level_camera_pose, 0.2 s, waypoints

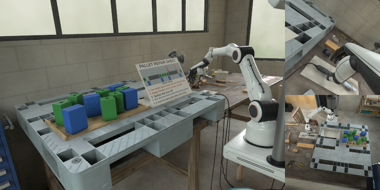R 445 393 1651, -6 100 -5, -69 -1 72, 54, tips 21 29 177, 30 104 178, 6 105 178, -18 105 173, -39 108 155. Base. Camera 1396, -2 28 96, 100 6 0
R611598663494600495431499572054t500500500i500500500m500500500r500500500l500500500 B500500500

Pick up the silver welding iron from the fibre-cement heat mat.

R611606663494600495431500572054l500501500
